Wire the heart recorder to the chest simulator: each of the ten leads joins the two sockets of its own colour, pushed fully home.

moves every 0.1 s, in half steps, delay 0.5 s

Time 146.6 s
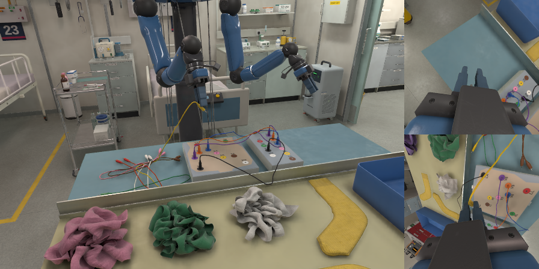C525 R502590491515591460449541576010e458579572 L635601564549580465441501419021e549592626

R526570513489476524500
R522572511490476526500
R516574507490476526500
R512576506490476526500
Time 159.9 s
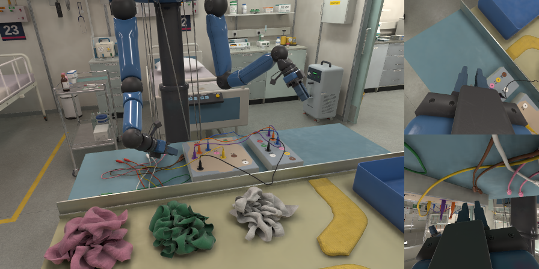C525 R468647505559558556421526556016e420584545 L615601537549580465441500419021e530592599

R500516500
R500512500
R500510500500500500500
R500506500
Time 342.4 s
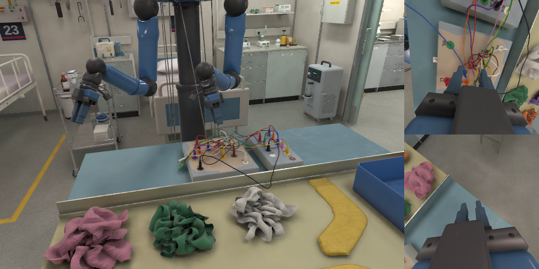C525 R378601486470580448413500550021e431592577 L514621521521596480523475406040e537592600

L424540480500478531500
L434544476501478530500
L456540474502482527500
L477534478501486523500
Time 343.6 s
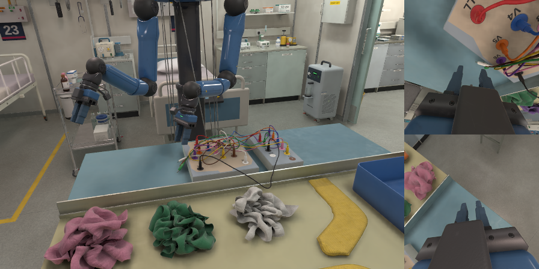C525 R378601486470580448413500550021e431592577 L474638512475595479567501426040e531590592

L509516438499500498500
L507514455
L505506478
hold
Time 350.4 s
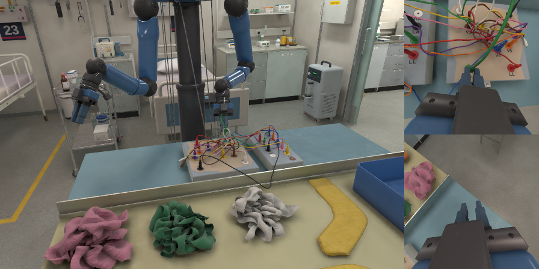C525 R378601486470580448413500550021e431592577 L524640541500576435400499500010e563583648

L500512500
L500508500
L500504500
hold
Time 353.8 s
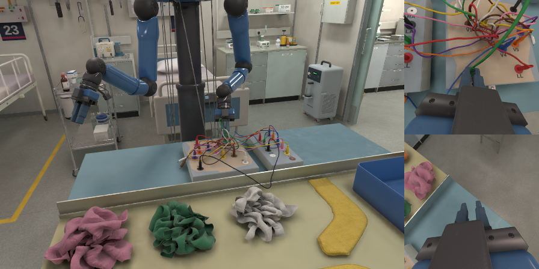C525 R378601486470580448413500550021e431592577 L526645538499576435400500501010e560585647

L503520503
L503520503507500499500
hold
hold
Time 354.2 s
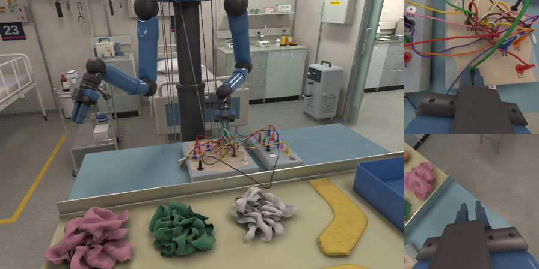C525 R378601486470580448413500550021e431592577 L525646538500576435400500501010e560585646

L503516503
L503520503507500499500
hold
hold
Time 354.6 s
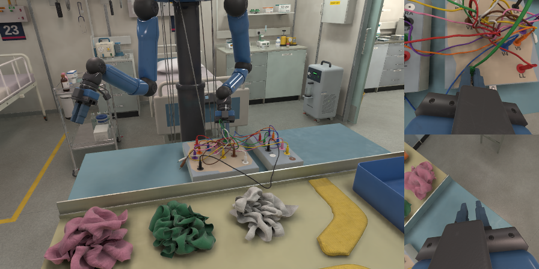C525 R378601486470580448413500550021e431592578 L525647538499577436400500501010e559585646

hold
L503514503
L501508502504500499500
L501502502502500499500
L500498500500500500500
L500496500
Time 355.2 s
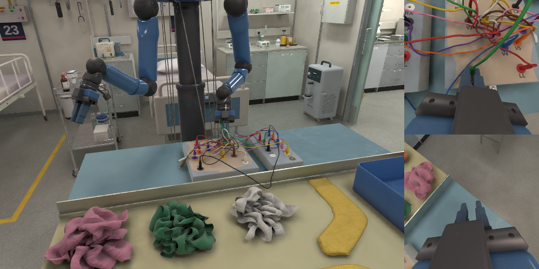C525 R378601486470580448413500550021e431592578 L525647538499576436400500501010e559585646

hold
hold
L500498500500500500511
hold
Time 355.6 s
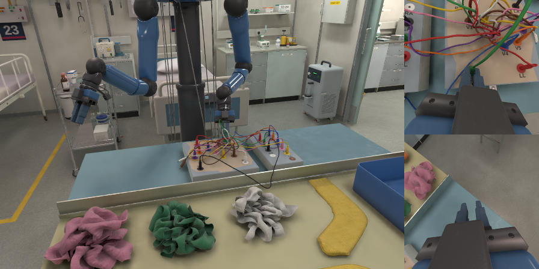C525 R378601486470580448413500550021e431592577 L525647538499577436400500501010e559585646

hold
L501498502
L501498514
L500494526
L500478531501496502500
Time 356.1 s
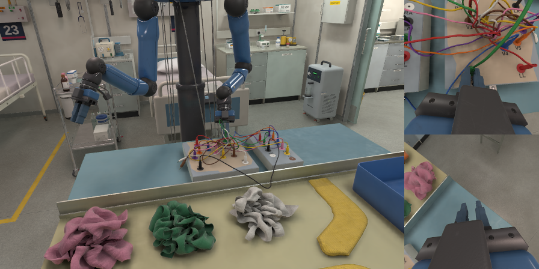C525 R378601486470580448413500550021e431592577 L525647538499577436400500501010e559585646

L500462531501492504500
L497454528504486507500
L495452522506480511519
L491450515509474514500
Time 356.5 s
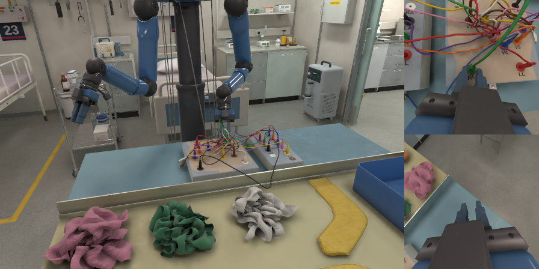C525 R378601486470580448413500550021e431592577 L526647539499577436400500501021e560584647

L489450512510470515500
L485450507510470515500
L483450504510470515500
L480452501510470515500
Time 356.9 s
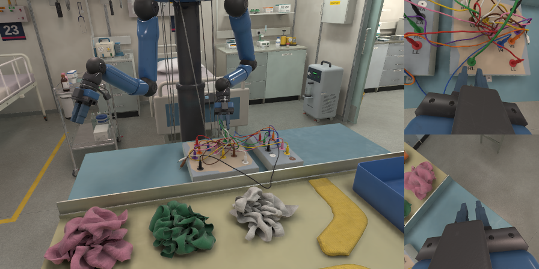C525 R378601486470580448413500550021e431592577 L525638547501578438400496493021e567582650

L479454496510470515500
L477456491510470515500
L473458486510470515500
L469462481510470515500
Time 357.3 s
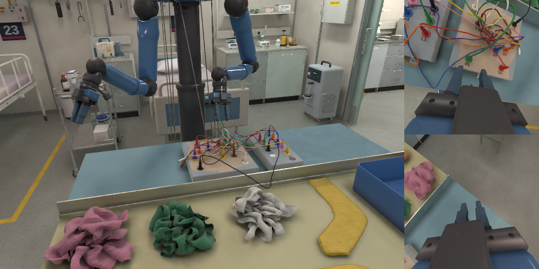C525 R378601486470580448413500550021e431592577 L523628549504582443405487473040e569583646

L467466475511470514500
L464474472511470514500
L462482469511470514500
L462492466511468514500
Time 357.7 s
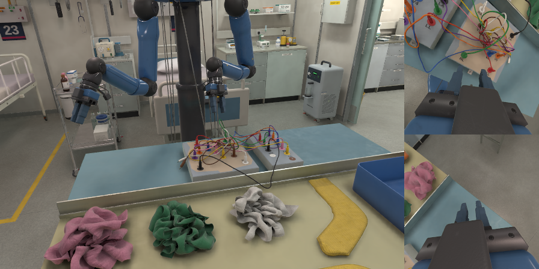C525 R378601486470580448413500550021e431592577 L518618548507587451416479451040e563587637

L461500465510468512500
L462508464509470514500
L464514465507470515500
L466522468510470512500
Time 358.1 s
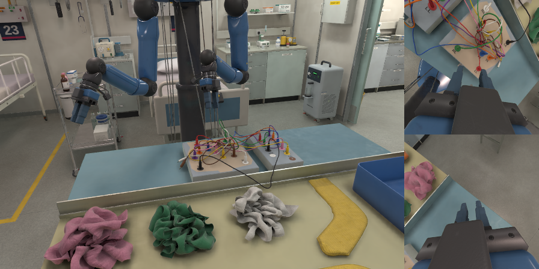C525 R378601486470580448413500550021e431592577 L510610542507592461435474429040e552592623

L468528470513470513500
L470530470512470511500
L472534472512468511500
L473536473512468511500
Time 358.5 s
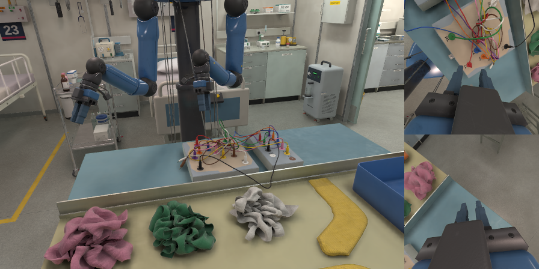C525 R378601486470580448413500550021e431592577 L502610535506595469454475415040e541593609

L474538475512470511500
L477540475510470512500
L478542476510468510500
L479542478510468510500
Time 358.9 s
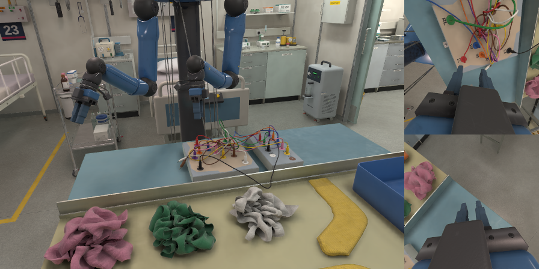C525 R378601486470580448413500550021e431592577 L494617527503598480481481404040e535592600

L481542477510470510500
L485540476510474510500
L489534480508478506500
L494518489504488505500
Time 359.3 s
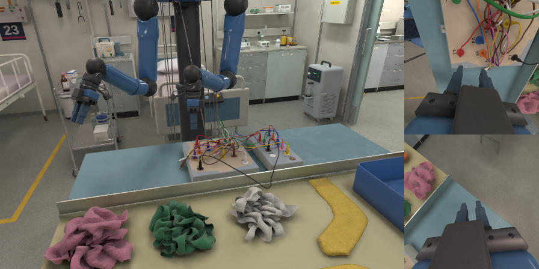C525 R378601486470580448413500550021e431592577 L489626522498599489507489401040e531590594

L497506497501496502500
hold
hold
L496498483
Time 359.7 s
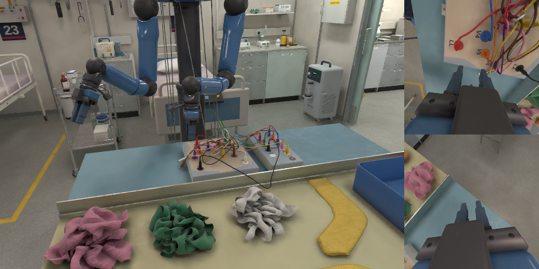C525 R378601486470580448413500550021e431592577 L485636516494600497529499404040e529588587

L491500461
L486506442
L483512431
L483514439498500501500
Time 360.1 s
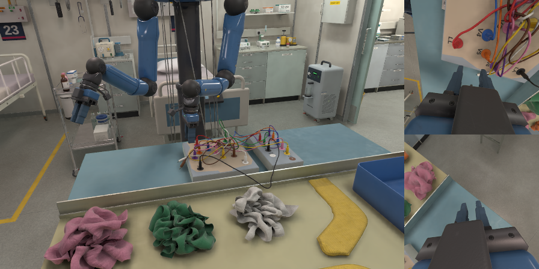C525 R378601486470580448413500550021e431592577 L484637515493600498533500405040e528588586

L489512455
L495506478
hold
hold
